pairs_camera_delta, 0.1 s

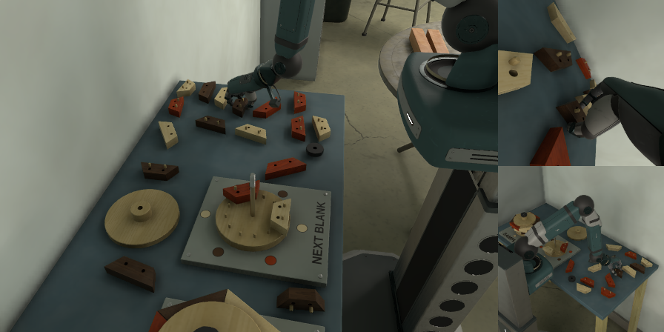R -27 -185 1130, -5 42 91, -97 -22 5, 19, tips 15 24 124, 15 71 125, 7 44 71. Base. Camera 631, -1 -75 -66

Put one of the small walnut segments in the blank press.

position x=+0 y=+1 z=+0 rotation rx=+3.4 ry=-1.8 rz=-2.6 grip=-15 thumb thumb_x=+0 thumb_y=+3 thumb_z=+0 index index_x=+0 index_y=-3 index_z=+0 middle middle_x=+0 middle_y=+0 middle_z=+0 | base forward=+0 left=+0 turn_left=+0.0
